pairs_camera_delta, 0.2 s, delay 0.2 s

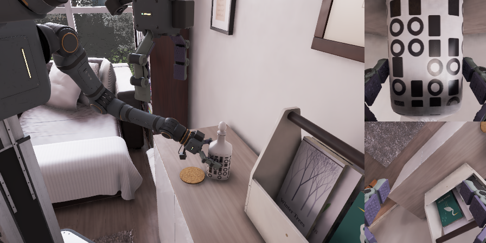R -32 -56 421, -1 88 47, 47 -41 78, 106. L 151 141 948, 86 50 4, 23 -45 86, 105. Camera 643, 1 -88 -47

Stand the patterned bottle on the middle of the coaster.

R: position x=+0 y=+0 z=+0 | L: position x=+3 y=+0 z=-2 rotation rx=+0.0 ry=-0.1 rz=+0.1 grip=-32
